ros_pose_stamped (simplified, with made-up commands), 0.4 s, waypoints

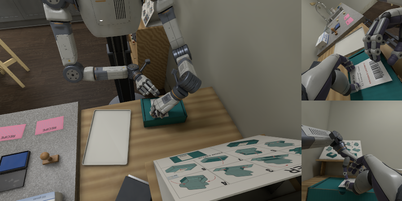R 408 151 105, 75 55 -36, 58 -27 77, 28, tips 15 26 124, 23 68 125, 6 68 125, -10 40 66, -21 39 59. L 513 145 82, 2 0 -100, -10 100 0, 42, tips 15 -19 125, 24 -76 126, 6 -75 125, -10 -40 66, -22 -40 59. Base. Camera 899 -7 747, -57 15 -81, 23 97 2
right_pose: {position: {x: 0.4080, y: 0.1508, z: 0.1046}, orientation: {x: 0.573, y: 0.595, z: 0.555, w: 0.095}}
right_gripper: {position: 0.0276}
right_thumb: {thumb_x: 0.0153, thumb_y: 0.0256, thumb_z: 0.1244}
right_index: {index_x: 0.0235, index_y: 0.0681, index_z: 0.1254}
right_middle: {middle_x: 0.0064, middle_y: 0.0682, middle_z: 0.1253}
right_ring: {ring_x: -0.0097, ring_y: 0.0400, ring_z: 0.0657}
right_little: {little_x: -0.0211, little_y: 0.0393, little_z: 0.0593}
left_pose: {position: {x: 0.5125, y: 0.1451, z: 0.0821}, orientation: {x: -0.048, y: 0.999, z: -0.001, w: 0.009}}
left_gripper: {position: 0.0416}
left_thumb: {thumb_x: 0.0151, thumb_y: -0.0189, thumb_z: 0.1247}
left_index: {index_x: 0.0239, index_y: -0.0759, index_z: 0.1257}
left_middle: {middle_x: 0.0063, middle_y: -0.0751, middle_z: 0.1252}
left_ring: {ring_x: -0.0097, ring_y: -0.0398, ring_z: 0.0655}
left_little: {little_x: -0.0216, little_y: -0.0396, little_z: 0.0592}
base: {forward: 0.0000, left: 0.0000, turn_left: 0.000}

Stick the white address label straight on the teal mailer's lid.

right_pose: {position: {x: 0.3985, y: 0.1514, z: 0.1041}, orientation: {x: 0.574, y: 0.595, z: 0.555, w: 0.094}}
right_gripper: {position: 0.0279}
right_thumb: {thumb_x: 0.0155, thumb_y: 0.0257, thumb_z: 0.1244}
right_index: {index_x: 0.0235, index_y: 0.0682, index_z: 0.1254}
right_middle: {middle_x: 0.0063, middle_y: 0.0683, middle_z: 0.1252}
right_ring: {ring_x: -0.0098, ring_y: 0.0401, ring_z: 0.0656}
right_little: {little_x: -0.0212, little_y: 0.0396, little_z: 0.0584}
left_pose: {position: {x: 0.5121, y: 0.1452, z: 0.0662}, orientation: {x: -0.047, y: 0.999, z: 0.002, w: 0.000}}
left_gripper: {position: 0.0436}
left_thumb: {thumb_x: 0.0131, thumb_y: -0.0211, thumb_z: 0.1240}
left_index: {index_x: 0.0239, index_y: -0.0768, index_z: 0.1257}
left_middle: {middle_x: 0.0070, middle_y: -0.0813, middle_z: 0.1274}
left_ring: {ring_x: -0.0097, ring_y: -0.0399, ring_z: 0.0652}
left_little: {little_x: -0.0215, little_y: -0.0396, little_z: 0.0593}
base: {forward: 0.0000, left: 0.0001, turn_left: 0.000}
